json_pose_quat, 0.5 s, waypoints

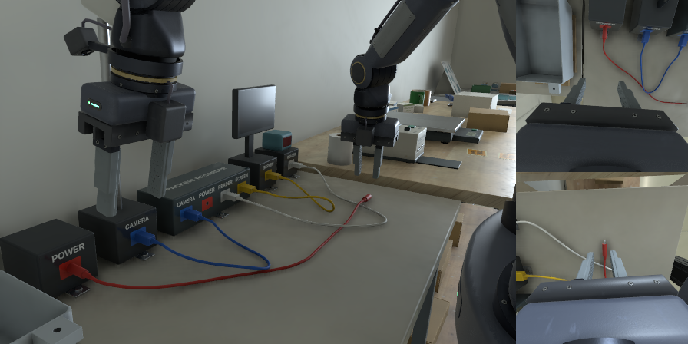R 406 -261 71, 1 -20 -98, -100 -5 0, 30. L 498 321 168, 21 0 -98, -1 -100 0, 60. Base. Camera 163 616 322, 49 -82 -29, -85 -52 2
{"right": {"position": [0.406, -0.261, 0.071], "rotation": [0.067, 0.722, -0.684, 0.073], "gripper": 0.030}, "left": {"position": [0.498, 0.321, 0.168], "rotation": [0.000, -0.995, 0.005, -0.103], "gripper": 0.060}, "base": [0.000, 0.000, 0.000]}

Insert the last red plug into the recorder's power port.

{"right": {"position": [0.396, -0.256, 0.065], "rotation": [0.076, 0.689, -0.717, 0.072]}, "left": {"rotation": [0.001, -0.994, 0.002, -0.108]}}
